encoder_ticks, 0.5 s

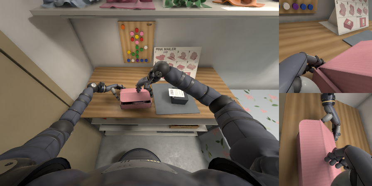R joints 57 27 -61 106 60 -83 9, 489 -34 969, -10 -16 -98, 54 82 -19, 83, tips 15 -2 124, 21 96 125, 4 96 126, -13 96 122, -27 95 107. L joints 33 26 -28 60 93 -60 -17, 587 146 832, -29 -69 -67, -92 39 0, 96, tips 15 10 123, 21 -104 125, 4 -104 125, -13 -103 122, -28 -102 103. Torso joints 745. Base. Head 0 53. Camera 124 0 1449, 61 0 -80, 0 -100 0
2698,2360,1358,3249,2728,1108,2155,83,15,-2,124,21,96,125,4,96,126,-13,96,122,-27,95,107,2419,2346,1730,2732,3101,1360,1858,96,15,10,123,21,-104,125,4,-104,125,-13,-103,122,-28,-102,103,745,0,0,2048,2048,2647

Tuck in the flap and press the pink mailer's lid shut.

2700,2322,1334,3252,2648,1098,2302,57,15,12,124,21,83,126,4,82,126,-13,82,122,-27,84,109,2405,2357,1728,2762,3094,1366,1873,96,16,9,123,21,-103,125,4,-104,125,-13,-103,122,-28,-103,103,745,0,0,2048,2048,2647
